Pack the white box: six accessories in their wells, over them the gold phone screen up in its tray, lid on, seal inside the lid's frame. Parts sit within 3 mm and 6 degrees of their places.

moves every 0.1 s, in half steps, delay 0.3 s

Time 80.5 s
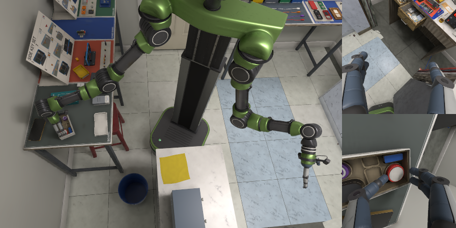C563 R355823386521590462543457421046t500468645i512531647m488530646e428751429 L688772314546577455437493423126t500575645i512426647m488426647e614778394

hold
hold
hold
hold
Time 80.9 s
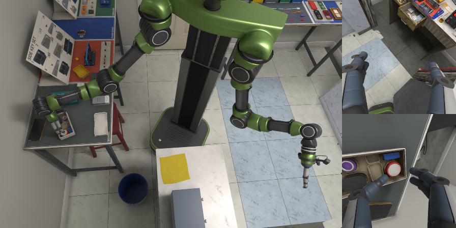C563 R355815386519592465543460419046t500468645i512531647m488530646e429752429 L688772314546577455437493423126t500575645i512426647m488426647e614778394

hold
R499490530502504516500t500493500i500508499m500508500
R500482561505508532500
R499478605511512555500
R500478636513516570500i500503500
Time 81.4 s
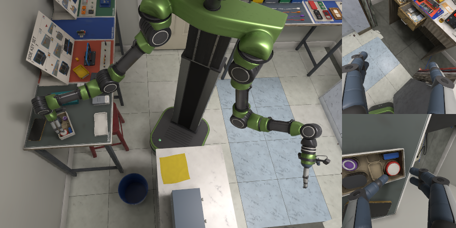C563 R355815386519592465543460419046t500468645i512531647m488531646e430753429 L688772314546577455437493423126t500575645i512426647m488426647e614778394

R502480660519518579500
R502484668520518580500
R501486673521518576500
R498490673521516570500
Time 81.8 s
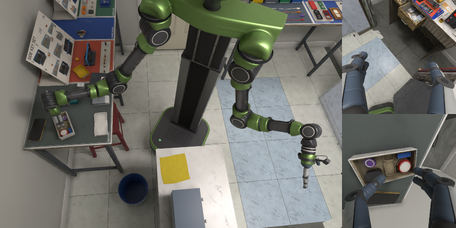C563 R353812401492595470547477415060t500461645i512538646m488538646e447769439 L688772314546577455437493423126t500575645i512426647m488426647e614778394

R495492673522516560500
R494494674524514550500
R492496673525514538500
R492498673523514525500
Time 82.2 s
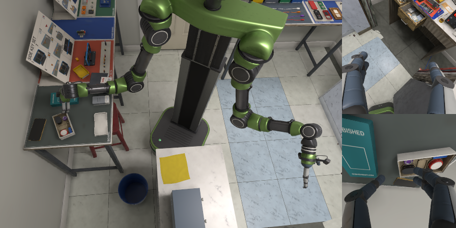C563 R353810423458589481543501410060t500461645i512538646m488538646e463777448 L688772314546577455437493423126t500575645i512426647m488426647e614778394

R489498673521514509500
R489498673520512497500
R488496674515512484500
R486498673512510473500
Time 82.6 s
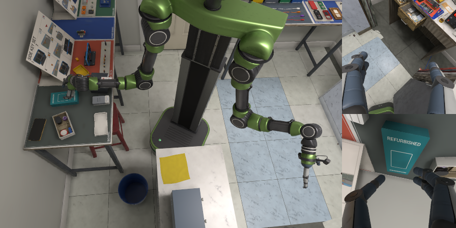C563 R351809453437578496533522408060t500461645i512538646m488538646e476781456 L688772314546577455437493423126t500575645i512426647m488426647e614778394

R485496674508510463500
R484498676503508453500
R484498676499506446500
R484498676495506439500
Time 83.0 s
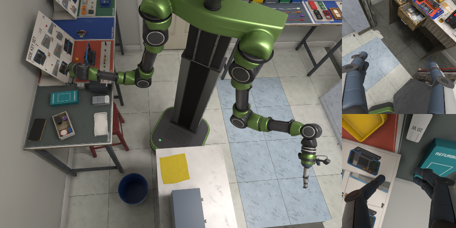C563 R349809479444583506530527409060t500461645i512538646m488538646e470780459 L688772314546577455437493423126t500575645i512426647m488426647e614778394

R484500676492506437500
R484502670489506437500
R487512643488504446500
R491518608489502459500
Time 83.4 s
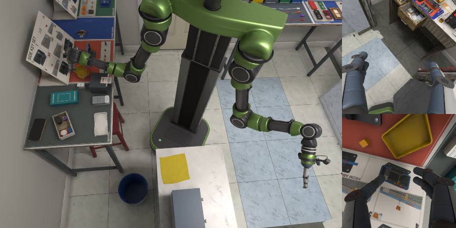C563 R347810502465593507533519408060t500461645i512538646m488538646e456775465 L688772314546577455437493423126t500575645i512426647m488426647e614778394

R498520565
R502518532
R502512513
hold
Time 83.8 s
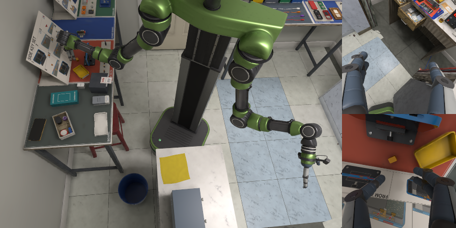C563 R346812526497600501534502406060t500461645i512538646m488538646e434759480 L688771315546576455437493423126t500575645i512426647m488426647e614778394

R501504501
hold
hold
hold
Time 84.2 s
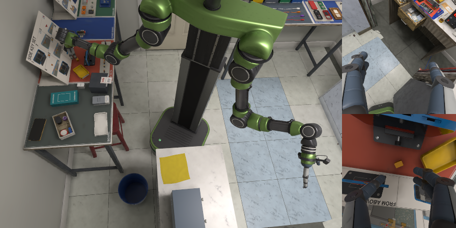C563 R346814529499600500534500406060t500461645i512538646m488538646e433758481 L688772314546576455437493423126t500575645i512426647m488426647e614778394

hold
hold
R501498499
hold
R501498499
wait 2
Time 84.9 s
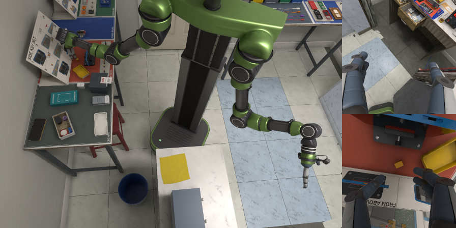C563 R346815529499600500534500406060t500461645i512538646m488538646e433758481 L688772314546576455437493423126t500575645i512426647m488426647e614778394

R503526500499502499500t500508500i500492500m500492500
R506552500t500512500i500488500m500488500
R506574500500502497500t500512500i500488500m500488500
R504576501t500512500i500488500m500488500
R504562501t500512500i500488500m500488500
R503544500t500511500i500488500m500489500
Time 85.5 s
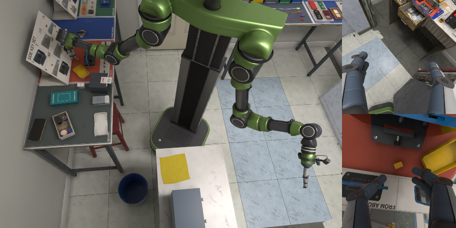C563 R346819528500600500534500406045t500469645i512531647m488531647e432758481 L688772314546576455437493423126t500575645i512426647m488426647e614778394

R503524500t500503499i500497499m500497499
Rt500502500i500497500m500498500
Rt500502500m500499500
Rt500506499i500495499m500496499
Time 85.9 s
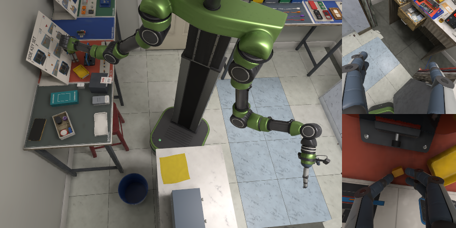C563 R346828529501600500533500406019t500482645i512519647m488518647e431756482 L688772314546576455437493423126t500575645i512426647m488426647e614778394

Rt500508497i500493498m500494498
Rt500508497i500492497m500494498
Ri500491497
hold
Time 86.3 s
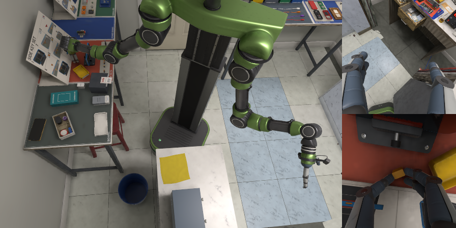C563 R347829529501600500533500406017t500483645i512519647m488516646e431756482 L688772314546576455437493423126t500575645i512426647m488426647e614778394

hold
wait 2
R500470494500502500500
R498440479
R490422438500504500500
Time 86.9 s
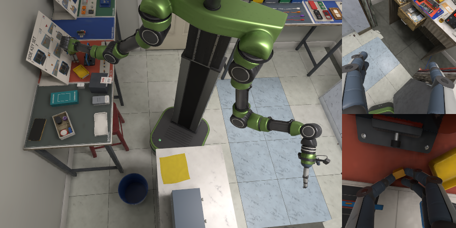C563 R347829528501600500533500406014t500484644i512519647m488511644e431756482 L688772314546576455437493423126t500575645i512426647m488426647e614778394

R484422393500504500500
R482436355500506500500
R480452333500508500500
R481464324
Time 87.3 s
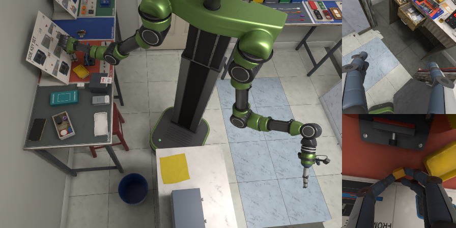C563 R346821524500600500532500405014t500484644i512519647m488511644e432759478 L688771315546576455437493423126t500575645i512426647m488426647e614778394

R485472319499508499500
R491478319499508499500
R496482319499508499500
R502484319
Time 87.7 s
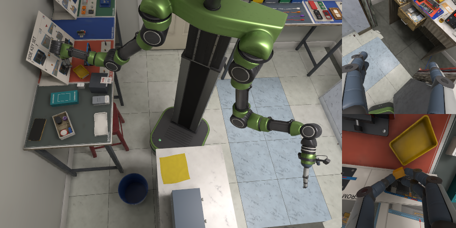C563 R342814499500600501529501404014t500484644i512519647m488511644e432761467 L688772314546576455437493423126t500575645i512426647m488426647e614778394

R509488317499506501500
R516490319500506500500
R523492320499508499500
R530492321499508499500
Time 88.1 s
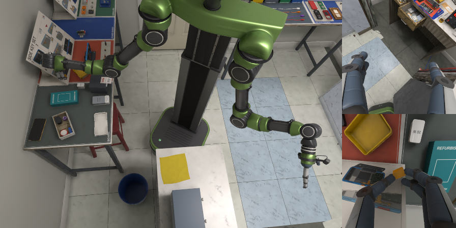C563 R341811472500600500525500403014t500484644i512519647m488511644e431760456 L688772314546576455437493423126t500575645i512426647m488426647e614778394

R536494321499508499500
R542494321
R546496322500506500500
R552500325499508499500
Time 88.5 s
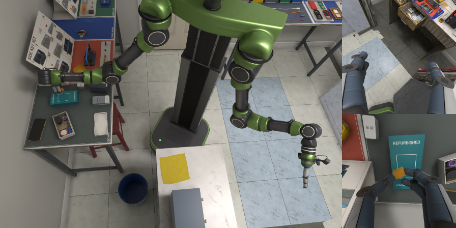C563 R344811444500600500521500402014t500484644i512519647m488511644e432759444 L688772314546577455437493423126t500575645i512426647m488426647e614778394

R555504331
R550512359497506500500
R539522393
R526524436500504500500
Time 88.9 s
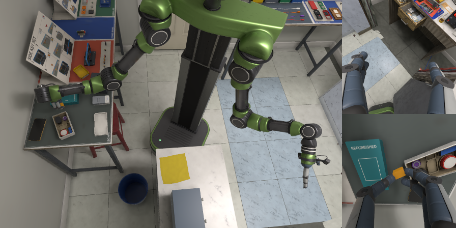C563 R350810417500600501518500402014t500484644i512519647m488511644e433757432 L688772314546577455437493423126t500575645i512426647m488426647e614778394

R512522467
hold
R501510499
R501504501497500500500
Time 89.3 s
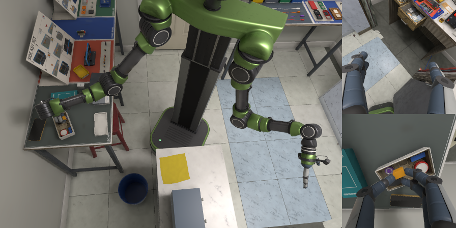C563 R356813400500600500516500401014t500484644i512519647m488511644e433754425 L688772314546577455437493423126t500575645i512426647m488426647e614778394

hold
hold
hold
hold
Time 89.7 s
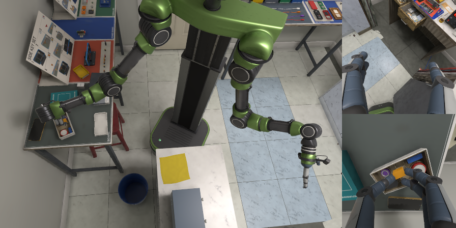C563 R356815399500600500515500401014t500484644i512519647m488511644e433754425 L688772314546577455437493423126t500575645i512426647m488426647e614778394

hold
Rt500505498i500490496
R500498503
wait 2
R500522506501502501500
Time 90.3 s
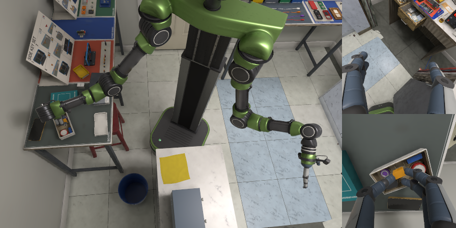C563 R356815400500600499515499401014t500484644i512519647m488511644e433754425 L688772314546577455437493423126t500575645i512426647m488426647e614778394

R500544506501506501500
R501558504
R500556503
R501544501
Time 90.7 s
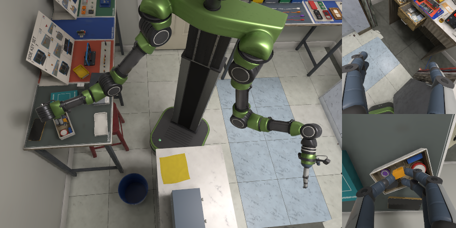C563 R356816400500600500515500401014t500484644i512518646m488511644e433754425 L688772314546577455437493423126t500575645i512426647m488426647e614778394

R501530501
hold
R503508503
hold
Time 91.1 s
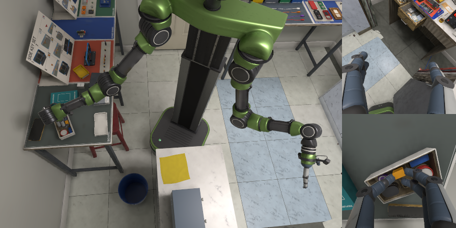C563 R356825400500600500512500401014t500484644i512518646m488511644e432752425 L688772314546577455437493423126t500575645i512426647m488426647e614778394

hold
hold
hold
Rt500503499i500495498
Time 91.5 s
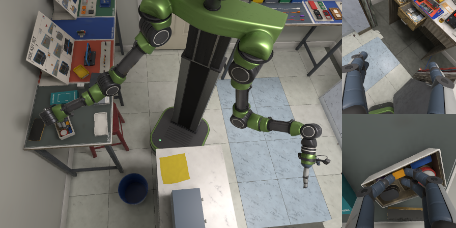C563 R356826400500600500513500401014t500484644i512518646m488511644e432752425 L688772314546577455437493423126t500575645i512426647m488426647e614778394

R500498503497500500500t500499500i500499500
R500496503490500499500t500498500i500501500m500502500
R500494503480500498500t500497500i500502500m500503500
R501494501470500496500i500502500
R504492499463500495500
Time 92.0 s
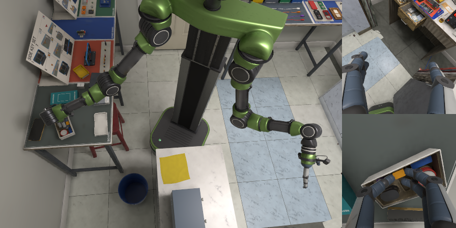C563 R356826400500600500513500401015t500483645i512519646m488511644e432753425 L688772314546577455437493423126t500575645i512426647m488426647e614778394

R506494497470500496500m500503501
R506494494t500499500i500499500m500505501
R504498496t500498501m500505502
R504500496i500499500m500504501
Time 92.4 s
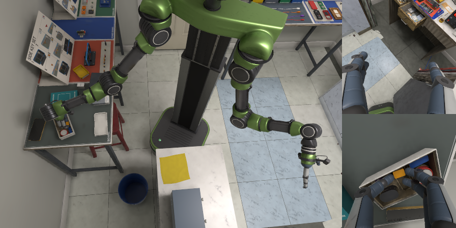C563 R356826400501599488512488402020t500481645i512521647m488514644e434756429 L688772314546577455437493423126t500575645i512426647m488426647e614778394

R501500499
R501496501
R497476506501500499500i500501500
R497454509503500500500
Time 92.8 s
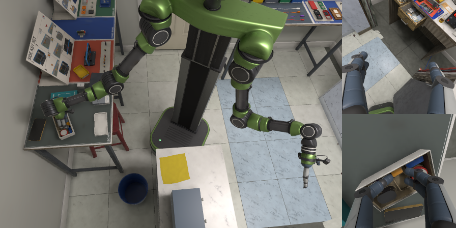C563 R357825399502598480512480403024t500479645i512520646m488519646e435758431 L688772314546577455437493423126t500575645i512426647m488426647e614778394

R497438509m500501500
R499434507503500500500
R500450506
R500470503
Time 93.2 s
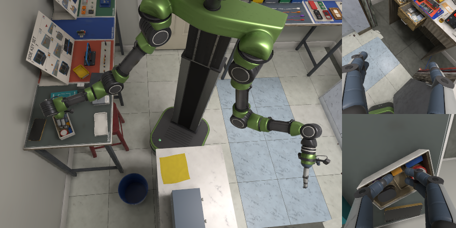C563 R356822399502598481512480403025t500478646i512521647m488519646e435758431 L688772314546577455437493423126t500575645i512426647m488426647e614778394

hold
hold
hold
hold
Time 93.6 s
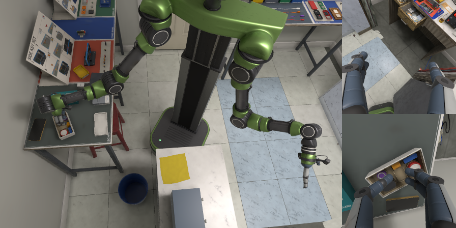C563 R356815400502598482512481403025t500478646i512521647m488520646e435758431 L688772314546577455437493423126t500575645i512426647m488426647e614778394

R501506487487500499500t500498500i500502500m500503501
R498514473474500498500
R498528465467500496500t500498500
R498538465467500496500m500501500
R500542477476500496500
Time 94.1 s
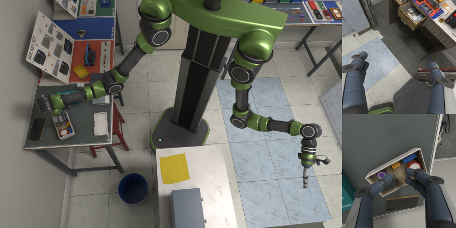C563 R356815399503598479512479403027t500478646i512522647m488521646e434758431 L688772314546577455437493423126t500575645i512426647m488426647e614778394

R501540487
R501532496
R501524499
R501514501499500501500
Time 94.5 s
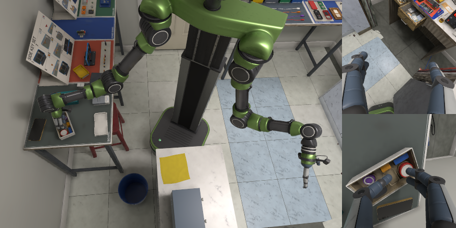C563 R356820393505593465512464407029t500476646i512523647m488523647e434758433 L688772314546577455437493423126t500575645i512426647m488426647e614778394

hold
R503502503
R503500503
hold
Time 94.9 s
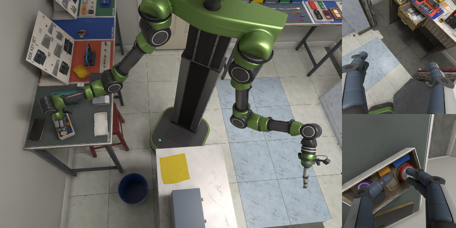C563 R356824393505593463512463408029t500476646i512523647m488523647e434758433 L688772314546577455437493423126t500575645i512426647m488426647e614778394

R504500504
hold
R503502503
R499500501
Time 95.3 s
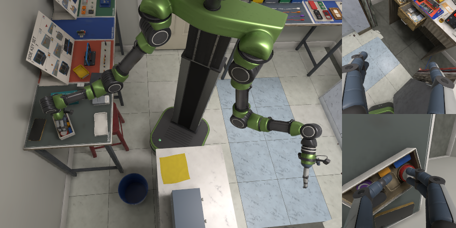C563 R356824393505593463512463408029t500476646i512523647m488523647e434758433 L688772314546577455437493423126t500575645i512426647m488426647e614778394

R496494499t500499500
R494476497
R494456497
R496442499
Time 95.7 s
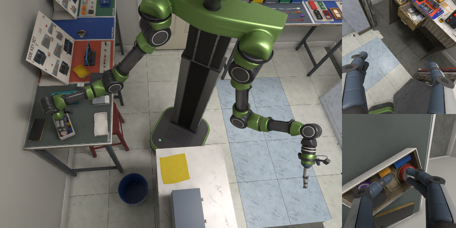C563 R356825393505593463512463408029t500477645i512523647m488523647e434758433 L688772314546577455437493423126t500575645i512426647m488426647e614778394

R497440500
R500454500
hold
hold
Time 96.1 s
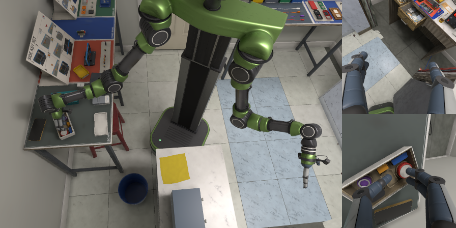C563 R355819393505593463512463408030t500476645i512523647m488523647e434758433 L688772314546577455437493423126t500575645i512426647m488426647e614778394

hold
hold
R504516504
R506534506
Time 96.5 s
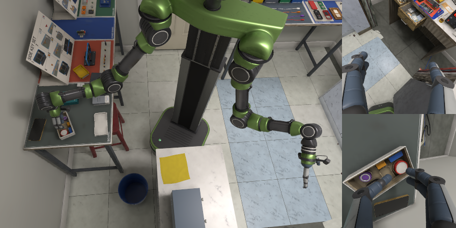C563 R355815392505593463512463408030t500476645i512523647m488523647e433757432 L688772314546577455437493423126t500575645i512426647m488426647e614778394

R507548507
R504550504
R503542503
R501530501
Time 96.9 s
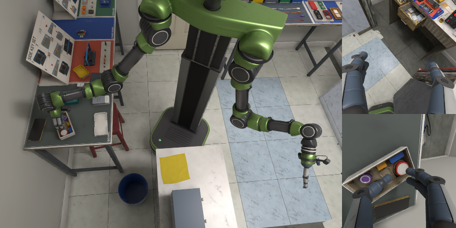C563 R356817393505593463512463408030t500476645i512523647m488523647e434758433 L688772314546577455437493423126t500575645i512426647m488426647e614778394

R501516501
R503508503
hold
R504500504
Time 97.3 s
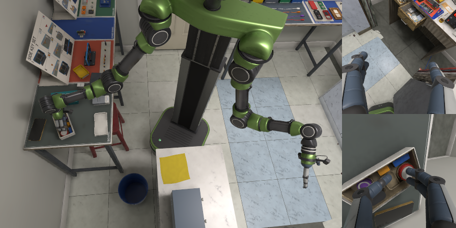C563 R356824393505593463512463408030t500476645i512523647m488523647e434758433 L688772314546577455437493423126t500575645i512426647m488426647e614778394

hold
R504498504
R503500503
R503502503
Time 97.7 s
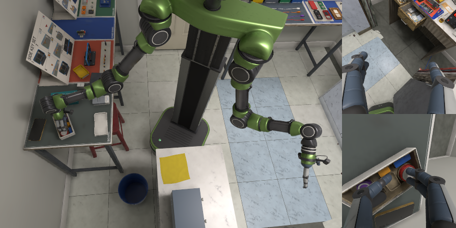C563 R356824393505593463512463408030t500476645i512523647m488523647e434758433 L688772314546577455437493423126t500575645i512426647m488426647e614778394

R500500500
R496494499
R494476497
R494456497
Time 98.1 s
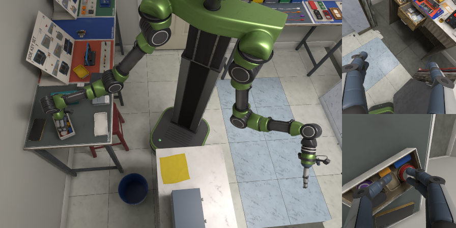C563 R356825393505593463512463408030t500476645i512523647m488523647e434758433 L688772314546577455437493423126t500575645i512426647m488426647e614778394

R496442499
R497440500
R500454500
hold
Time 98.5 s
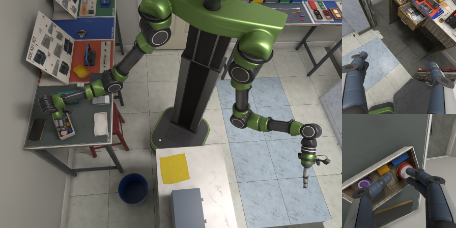C563 R355821393505593463512463408030t500476645i512523647m488523647e434758433 L688772314546577455437493423126t500575645i512426647m488426647e614778394

hold
hold
hold
R500498503
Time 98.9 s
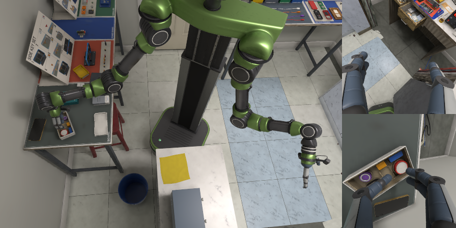C563 R355815393504593463512463408030t500476645i512523647m488523647e434758433 L688772314546577455437493423126t500575645i512426647m488426647e614778394

R502496507500502503500t500496500i500504500m500504500
R505486521503504514500t500487500i500513500m500513500
R511474544508508532500t500482500i500518500m500518500
R519470576512512556500
R526470606519516576500
R532476634522520587500t500497500
